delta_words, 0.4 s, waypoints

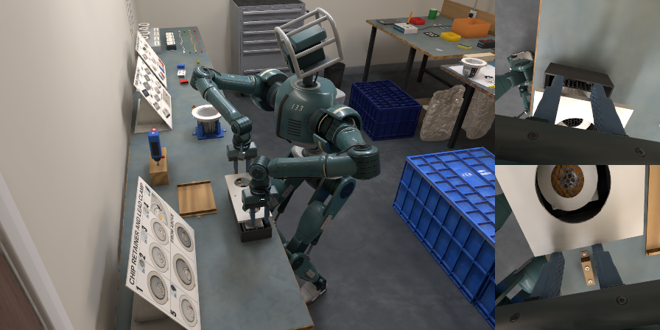R -23 869 1206, 0 100 4, -98 1 -21, 35. L 39 867 925, 0 100 -3, -98 0 -21, 34. Base. Camera 971, 0 57 82, 100 0 0

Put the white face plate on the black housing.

R right 8 down 2 near 12 tipnear 2 close 1 L right 5 down 5 away 6 tipaway 1 B500500500
